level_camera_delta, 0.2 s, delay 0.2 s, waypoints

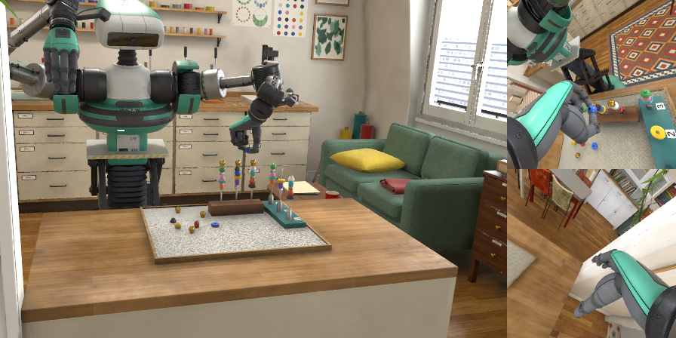R -437 140 1275, 0 100 0, 30 0 -95, 96, tips 15 -12 123, 21 106 124, 4 106 125, -13 107 122, -28 104 102. L -3 355 1560, 0 100 1, 67 1 -75, 6, tips 18 -31 106, 18 -61 108, 7 -45 65, -10 -42 57, -22 -41 52. Base. Camera 563, 1 25 97, 100 -5 0

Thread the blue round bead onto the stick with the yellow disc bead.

R500500500500500500500 L579505498500430500494t500498499i501505498m500500500r500500500l500500500 B500500500
